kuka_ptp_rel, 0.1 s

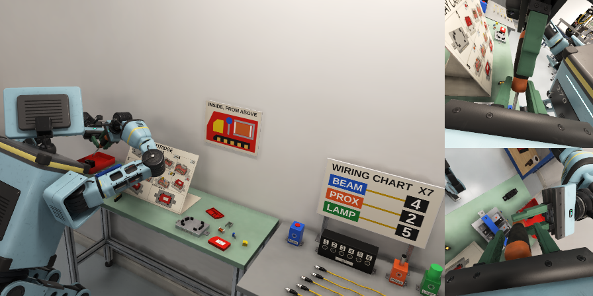R joints 139 33 -74 104 -59 70 96, 447 0 263, -1 67 -74, 33 70 63, 56. L joints 121 40 -70 101 145 -64 141, 447 25 238, -33 -87 -38, -94 25 23, 27. Torso joints 336. Base. Camera -694 -1318 979, 81 44 -40, 50 -86 6

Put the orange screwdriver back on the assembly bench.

R: PTP_REL {A1 0.25, A2 0.34, A3 0.34, A4 -0.26, A5 0.55, A6 0.64, A7 -0.28}
L: GRIP(0.0)
